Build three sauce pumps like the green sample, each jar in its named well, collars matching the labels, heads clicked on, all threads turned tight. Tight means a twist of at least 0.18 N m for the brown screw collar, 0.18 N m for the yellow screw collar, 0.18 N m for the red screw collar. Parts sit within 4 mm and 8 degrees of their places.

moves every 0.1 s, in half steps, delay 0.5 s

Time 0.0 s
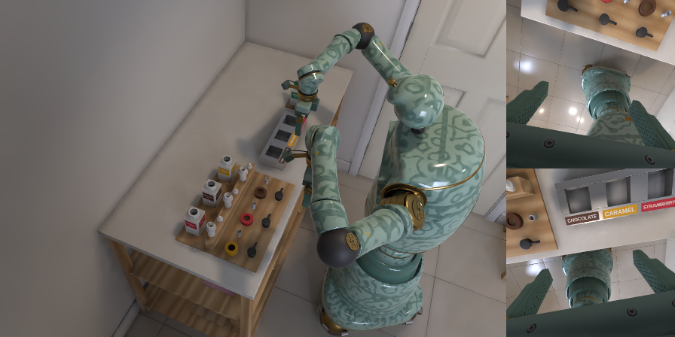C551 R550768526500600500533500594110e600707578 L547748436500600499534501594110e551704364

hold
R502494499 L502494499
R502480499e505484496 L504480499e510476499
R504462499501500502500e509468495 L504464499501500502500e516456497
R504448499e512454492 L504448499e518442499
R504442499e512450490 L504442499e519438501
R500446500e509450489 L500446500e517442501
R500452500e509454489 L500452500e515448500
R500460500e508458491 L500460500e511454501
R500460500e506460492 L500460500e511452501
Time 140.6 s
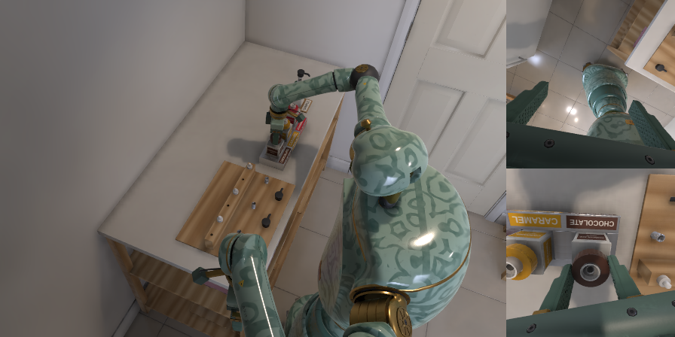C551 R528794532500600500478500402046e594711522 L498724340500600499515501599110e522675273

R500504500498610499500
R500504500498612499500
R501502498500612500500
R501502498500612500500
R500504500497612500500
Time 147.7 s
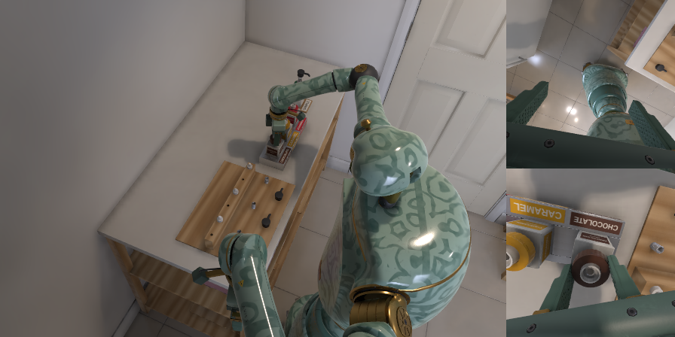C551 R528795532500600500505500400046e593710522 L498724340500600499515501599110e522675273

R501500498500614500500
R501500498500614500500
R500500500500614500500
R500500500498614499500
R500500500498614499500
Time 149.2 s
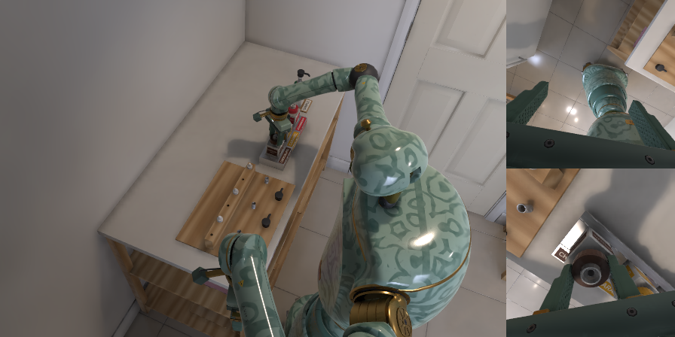C551 R528796532500600500458500591046e593710522 L498724340500600499515501599110e522675273

R502500501498614499500
R501500498500614500500
R501500498500614500500
R501500498500614500500
R500500500498614499500e502506501
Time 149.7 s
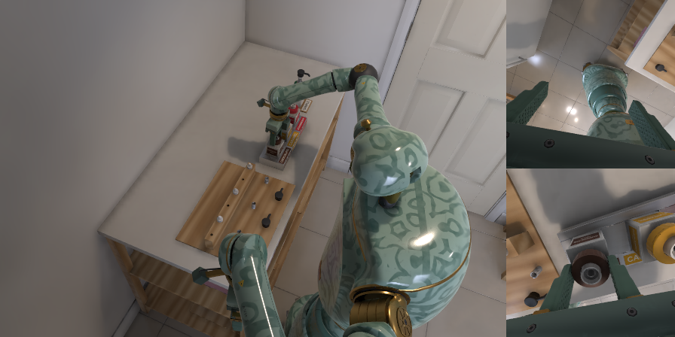C551 R528796531500600500555500584046e593710522 L498724340500600499515501599110e522675273

R500500500498612499500
R501500498497612500500
R501500498500606500500
R501500498500570500500
hold
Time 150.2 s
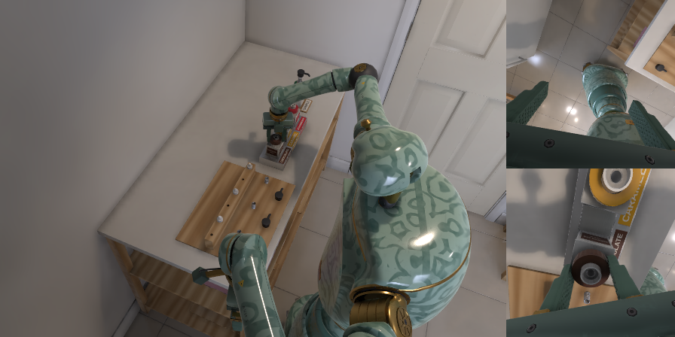C551 R528796532500600501600500496046e593709522 L498724340500600499515501599110e522675273

hold
hold
R500500500500500500513
hold
hold
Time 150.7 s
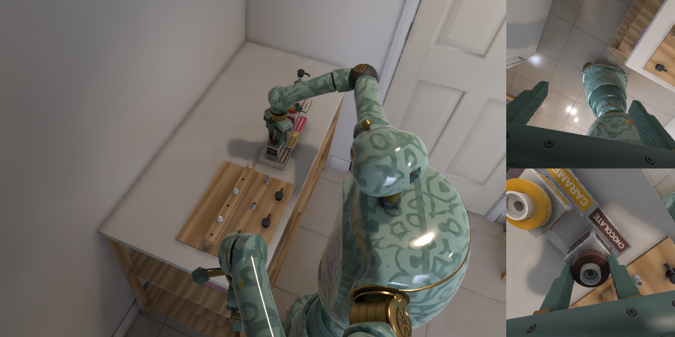C551 R528796532500600500560500420046e593710522 L498724340500600499515501599110e522675273

hold
R501498498500476500500
R501498498500434500500
R502498501500402500500
R502500501500390500500
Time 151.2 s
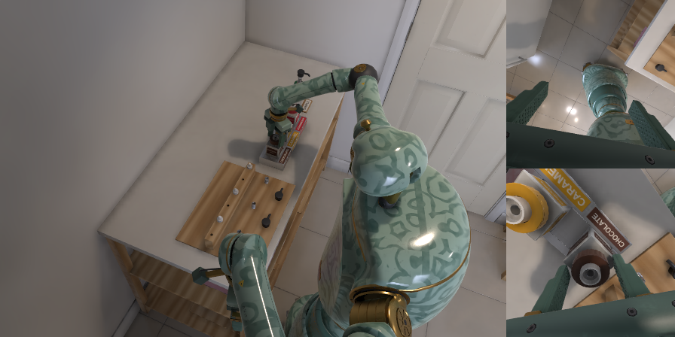C551 R528796531500600500558500419059e593710522 L498724340500600499515501599110e522675273

R500500500500388500500
R500500500500388500500
R500498500502388501500
R501498498502386501500
R501498498500388500500
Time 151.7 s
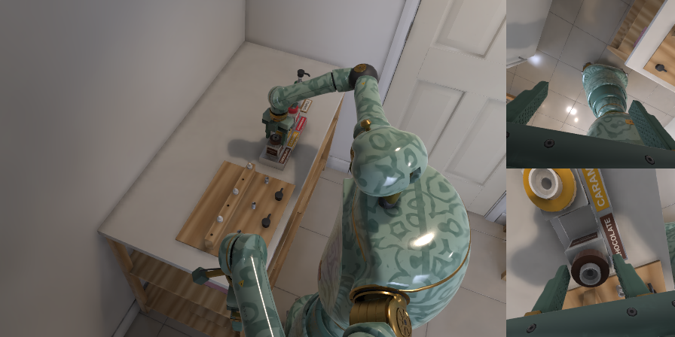C551 R528796532500600500590500456059e593710522 L498724340500600499515501599110e522675273

R500500500500390500500
R500500500500388500500
R500500500500388500500
R500500500500388500500
R500500500502388501500
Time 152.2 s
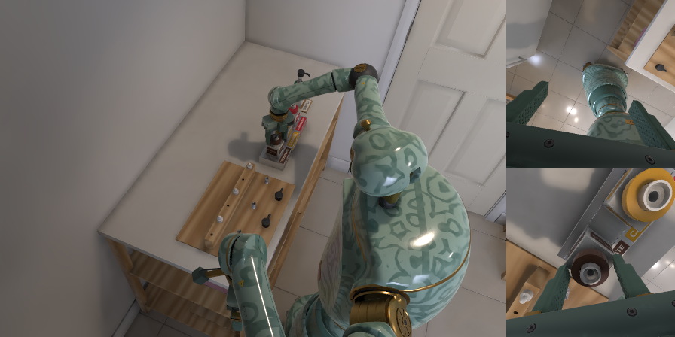C551 R528796531500600501585500553059e593710522 L498724340500600499515501599110e522675273

R503498500502388501500
R503498500500388500500
R500498500500388500500
R500500500500388500500
R500500500502390501500
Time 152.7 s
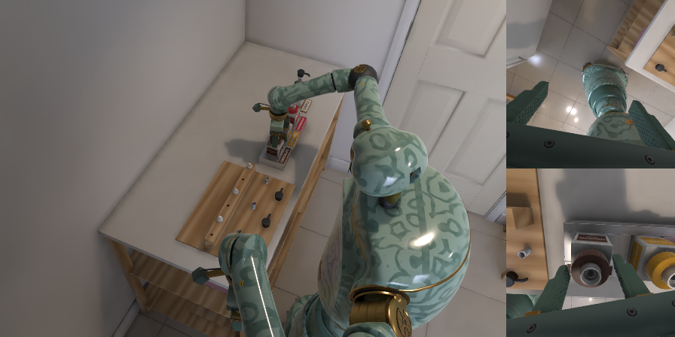C551 R528796532500600500501500600059e593711522 L498724340500600499515501599110e522675273

R501500498502388501500
R501498498502388501500
R500498500500388500500
R500498500500388500500
R500500500500388500500
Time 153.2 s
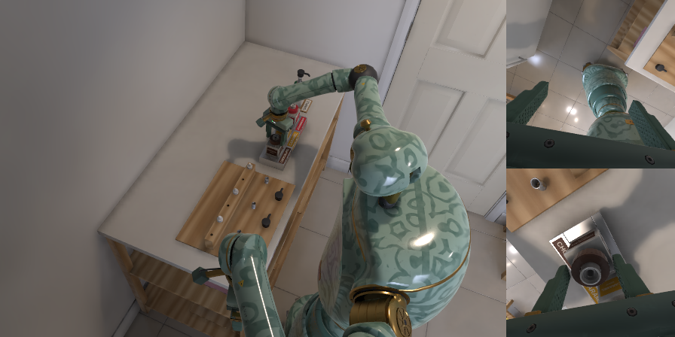C551 R528796532501600500416500555059e593710522 L498724340500600499515501599110e522675273

R502500501502388501500
R500500500500390503500
R500498500500388500500
R500498500500388500500
R500500500500412500500
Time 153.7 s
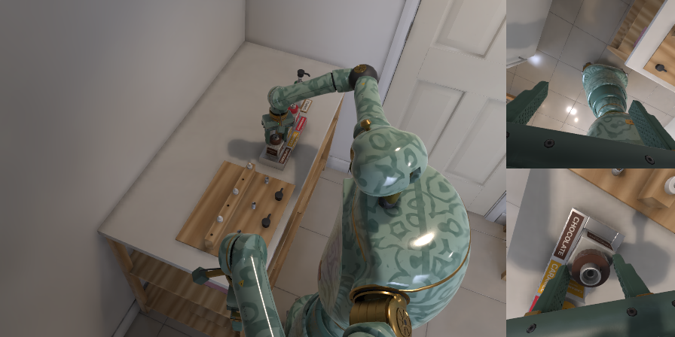C551 R528796531500600500409500459059e593710522 L498724340500600499515501599110e522675273

R503500500500456500500
R503500500500486500500
hold
hold
hold
